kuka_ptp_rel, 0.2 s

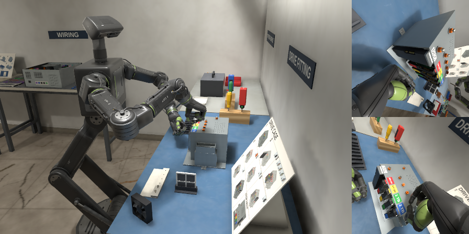R joints 69 54 -62 115 65 -72 32, 488 -175 191, 0 1 -100, 90 45 0, 0, tips 17 35 106, 19 54 108, 6 44 64, -10 42 57, -22 42 52. L joints 63 40 -97 114 -147 17 -6, 408 -63 111, -1 -100 4, -53 4 85, 0, tips 15 -44 124, 21 -54 125, 4 -50 125, -13 -51 121, -28 -53 109. Torso joints 420. Base. Camera 457 -1319 676, -5 93 -37, 100 4 -3

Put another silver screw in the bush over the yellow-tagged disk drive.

R: PTP_REL {A1 2.97, A2 -7.82, A3 -2.65, A4 -5.77, A5 -2.71, A6 -1.34, A7 1.97}
L: PTP_REL {A1 -0.06, A2 0.02, A3 0.06, A4 0.07, A5 -0.07, A6 0.07, A7 0.01}
L: SET_index({index_x -0.1, index_y -1.0, index_z -0.3})
